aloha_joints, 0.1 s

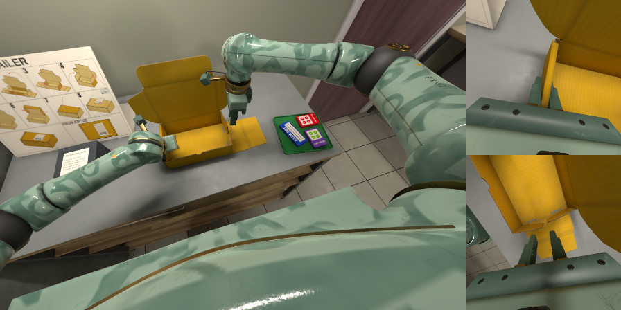R joints 82 34 -83 98 110 -101 14, 493 -128 119, 0 10 -99, 99 -17 -1, 26. L joints 54 33 -76 106 45 -91 100, 519 125 25, 58 -1 -81, -1 -100 0, 9. Torso joints 309. Base. Camera 137 -19 546, 45 -14 -88, -30 -96 0
[0.948, 0.575, -1.335, 1.851, 0.793, -1.586, 1.749, 0.08, 1.436, 0.593, -1.457, 1.704, 1.928, -1.768, 0.243, 0.23, 0.309, 0.000, 0.000, 0.000]

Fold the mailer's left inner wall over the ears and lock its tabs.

[0.941, 0.570, -1.341, 1.836, 0.772, -1.570, 1.749, 0.07, 1.446, 0.639, -1.476, 1.722, 1.929, -1.757, 0.373, 0.00, 0.309, 0.000, 0.000, 0.000]
